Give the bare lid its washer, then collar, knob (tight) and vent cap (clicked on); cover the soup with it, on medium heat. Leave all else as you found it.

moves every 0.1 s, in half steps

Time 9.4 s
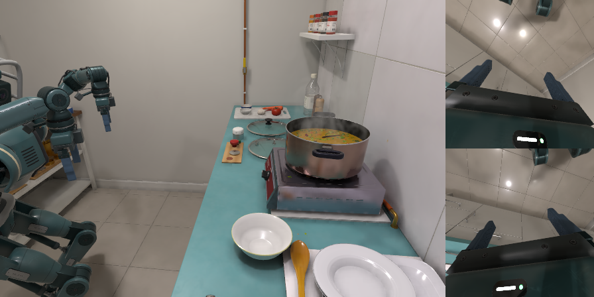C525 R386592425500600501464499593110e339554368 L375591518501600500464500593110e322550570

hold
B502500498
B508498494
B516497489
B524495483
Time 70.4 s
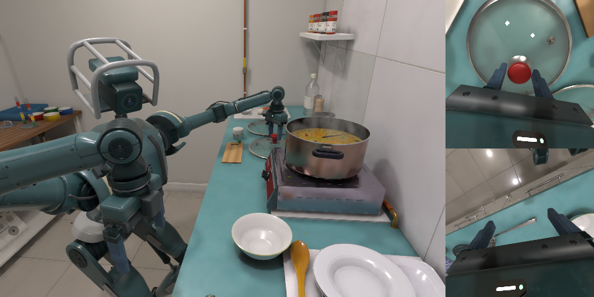C525 R460592347500600501532499595110e387553332 L560624552499600500443499582053e491593564

L500502500502390499500
L500500500502390499500
L500500500500396500500
Re501500502 L500500500500436500500e498496501
L500500500500476500500
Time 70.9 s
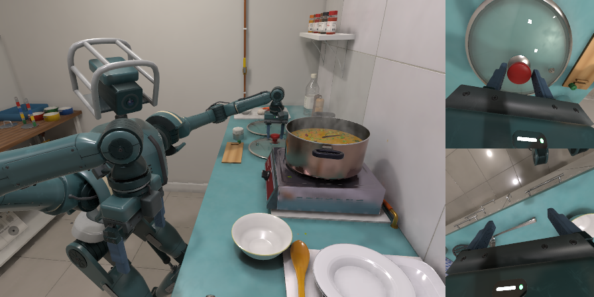C525 R460592347500600501532499595110e387553332 L560624552499600500401499516053e491594564

hold
hold
hold
hold
hold
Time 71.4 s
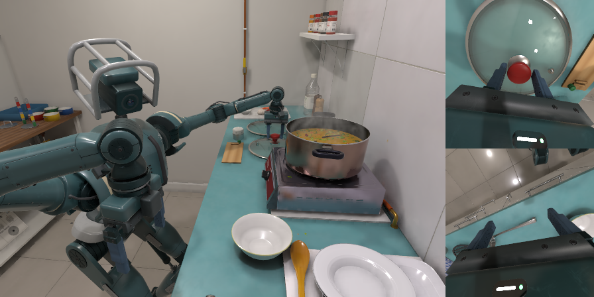C525 R460592347500600501532499595110e387553332 L561624552500600500401500516053e491593564

L500502500
hold
hold
hold
L500500500500500500460
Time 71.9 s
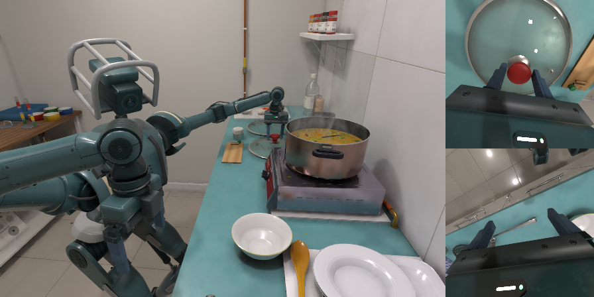C525 R460592347500600501532499595110e387553332 L561624552500600500401500516053e490594564

L500500500500500500460
L500500500500500500460
L500500500500500500460
L500502500500500500490
L500508500500500500490
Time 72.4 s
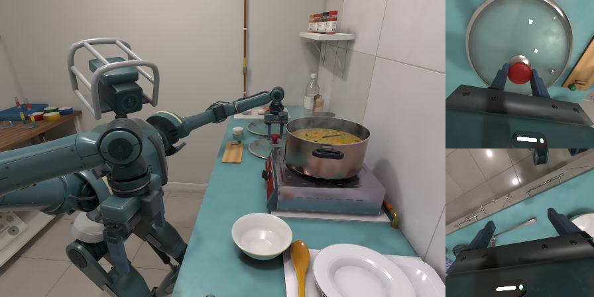C525 R460592347500600501532499595110e387553332 L561624552500600500401500516044e490594564

L500514500500500500490
L500516500
L500518500
hold
L500520500500520500500
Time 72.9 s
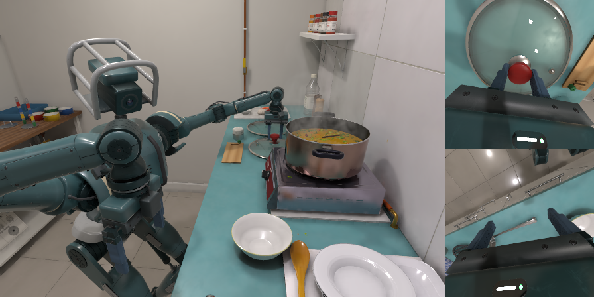C525 R460592346501600501532499595110e387553332 L561624552500600500401500516044e491594564

L500520500500558500500
L500520500500584500500
L500518500500592500500
L500518500500594500500
L500518500498596501500
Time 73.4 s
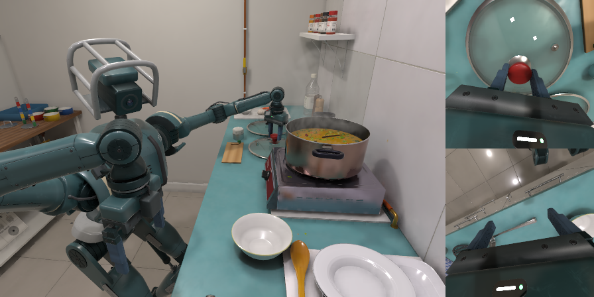C525 R460592346501600501532499595110e387553332 L561624552500600501442499581044e491594564

L500520500498594501500
L500520500498594501500
L500518500498594501500
L500520500498594501500
L500520500498594501500
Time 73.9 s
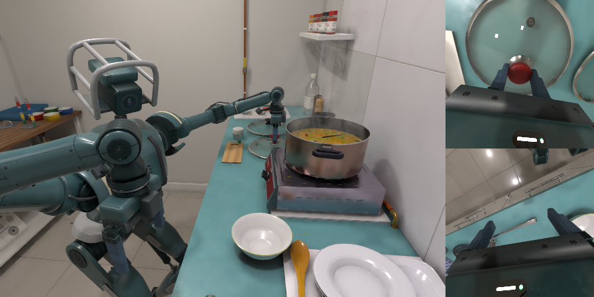C525 R460592346501600501532499595110e387553332 L561624552500600501524499597044e491594564

L500520500498594501500
L500520500498594501500
L500520500499594503500
L500518500499594503500
L500520500499594503500
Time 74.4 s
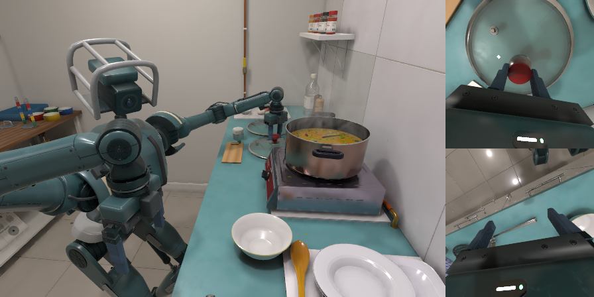C525 R460592346501600501532499595110e387553332 L561624552501600500589499545044e490594564

L500520500499594503500
L500518500499594503500
L500520500499594503500
L500520500500594500500
L500520500500596500500
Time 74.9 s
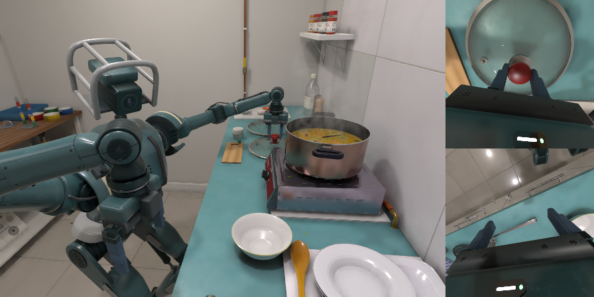C525 R460592346501600501532499595110e387553332 L561624552500600500596500470044e491595564

L500520500500594500500
L500520500498574501500
L503502501500476500500
hold
L501502502
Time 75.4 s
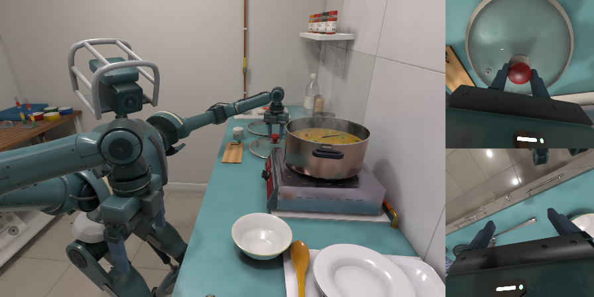C525 R460592347500600501532499595110e387553332 L561625552501600500587499451044e491595564

hold
hold
L500502500500500500515
hold
hold
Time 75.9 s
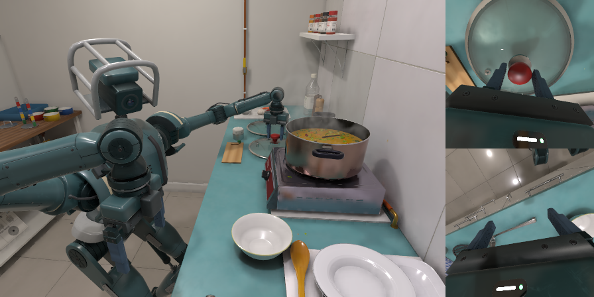C525 R460592347500600501532499595110e387553332 L561625552501600500587499451058e491595564

hold
L500490500
L500466500502502499500
L487450505506504498495
L460454518510506494500
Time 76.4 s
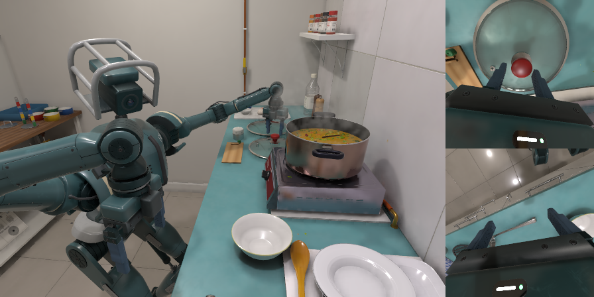C525 R460592346500600501532499595110e387553332 L559617553502600503586500449054e491593563

L433474531515508490494
L416498538518508486500
L410518539521510487494
L406524540523512487500
L406526540521512487493e370482542
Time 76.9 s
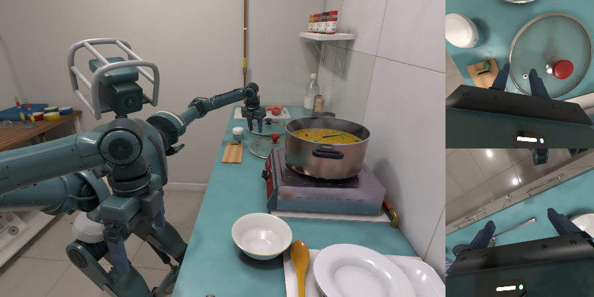C525 R460592347500600501532499595110e387553332 L536619564516597521581499441037e465591578

L408526539521510487500e369482527
L417528536519510488500e379486515
L435530526514508492500
L459532517507504495500
L481530508
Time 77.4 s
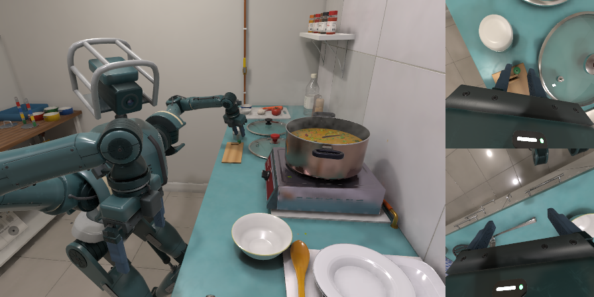C525 R460592347500600501532499595110e387553332 L518627571526591531576500436034e436588582

L494522502500500500497
L500510500500500500497
L500502500
hold
hold
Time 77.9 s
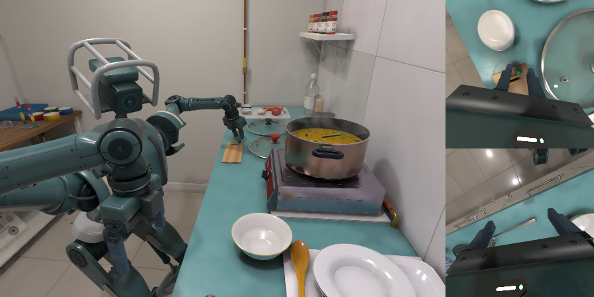C525 R460592347500600501532499595110e387553332 L518629571526591531576500436031e435587582

hold
hold
L503514501
L503528501
L503528501
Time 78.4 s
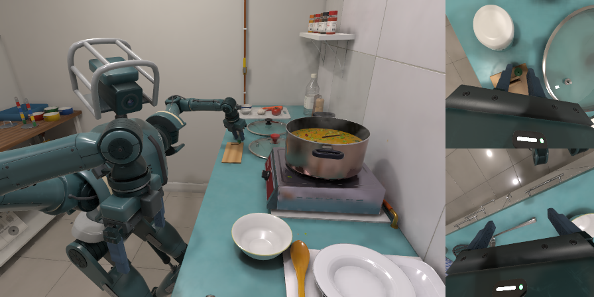C525 R460592347500600501532499595110e387553332 L519632571526592531576500436031e435587582

L500520500
L498512501
L500504500
hold
L500500500500500500469
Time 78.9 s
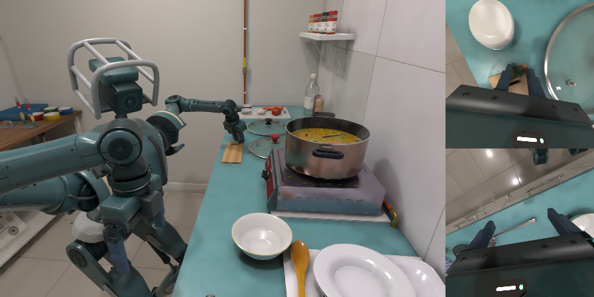C525 R460592347500600501532499595110e387553332 L519635571526591531576500436031e435587582

hold
hold
hold
hold
hold
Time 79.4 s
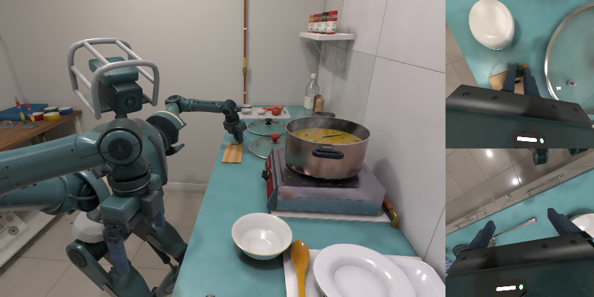C525 R460592347500600501532499595110e387553332 L519635571526591531576500436017e434587582

hold
hold
L500474500
L504450494500502500500
L522444474500514500500e529512503
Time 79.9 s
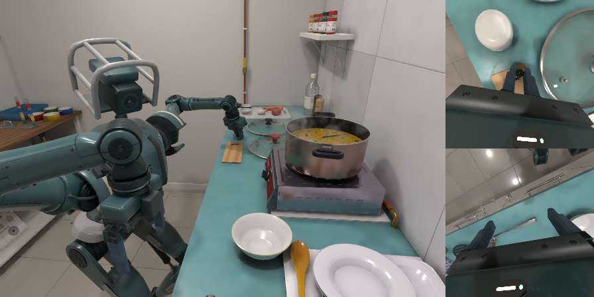C525 R460592347500600501532499595110e387553332 L519628570527591530575500434017e435587582

L543454450500530500500
L557470434502540499500
L561488426500544500500
L553500433500540500500
L542506449499532498500
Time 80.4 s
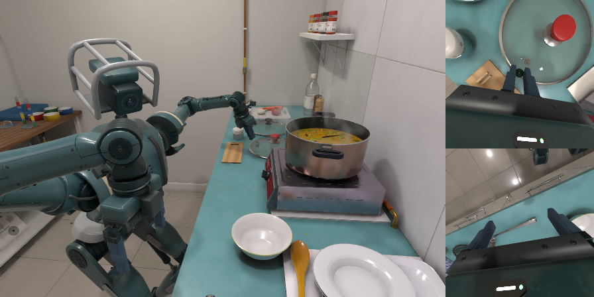C525 R460592347500600501532499595110e387553332 L534623553536591520547501412017e451589582

L526514472499516498500
L511518489
L499512498500500500500
L498504501
hold
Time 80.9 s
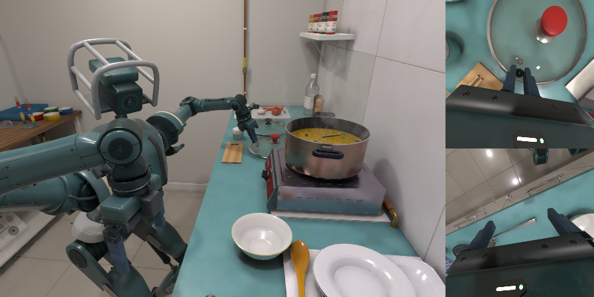C525 R460592347500600501532499595110e387553332 L536625550537591518543500410017e454590581

hold
hold
L511500506
L524500512
L526502511
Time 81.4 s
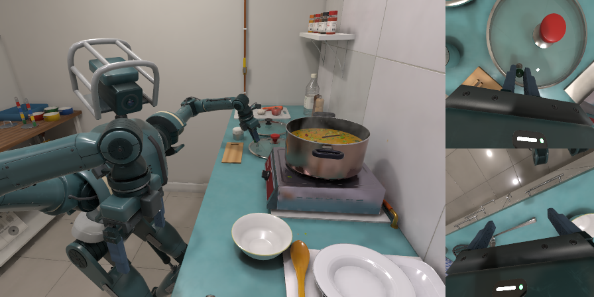C525 R460592347500600501532499595110e387553332 L539626552537591518543500410017e455590581

L519504510
L511508506
L503512503
L500514500
L500514500
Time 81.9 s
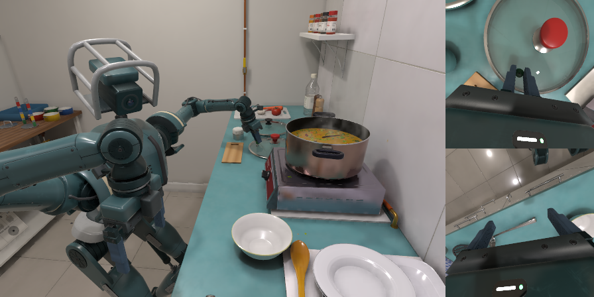C525 R460592347500600501532499595110e387553332 L541628553537591518543500410017e457590581

L500516500
L500514500
L500516500
L500522500
L500526500
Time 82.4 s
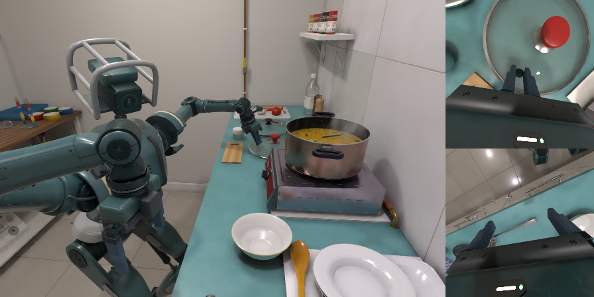C525 R460592346501600501532499595110e387553332 L541629553538591518544500410017e456590581

L500528500
L500528500
L500526500
L500514500
L500500500
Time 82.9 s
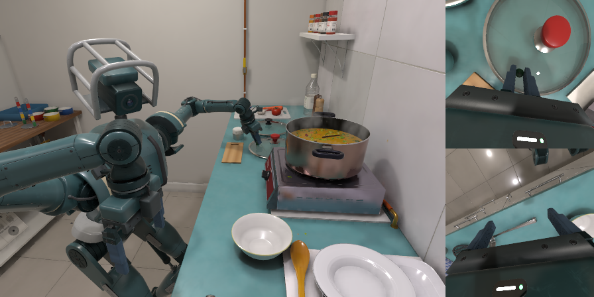C525 R460592346501600501532499595110e387553332 L541630553538591518544500410017e456590581

L500498500
hold
hold
L500496500500500500514
hold
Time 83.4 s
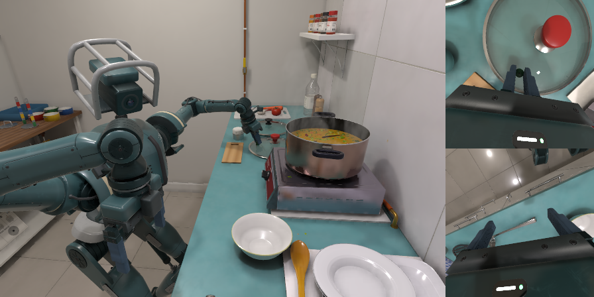C525 R460592347500600501532499595110e387553332 L541629553537591518543500410021e456590581

hold
hold
L500498500
L506476500
L517454500501502497513
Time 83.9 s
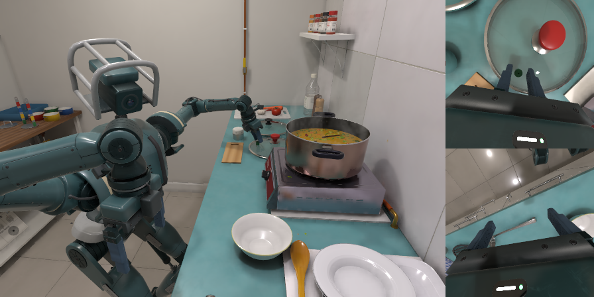C525 R460592347500600501532499595110e387553332 L542625553537591518543500410035e457590581

L540446499506504487500
L563448500512506476518
L574452500513508469500
L574458500513508469509
L560480499510506477500
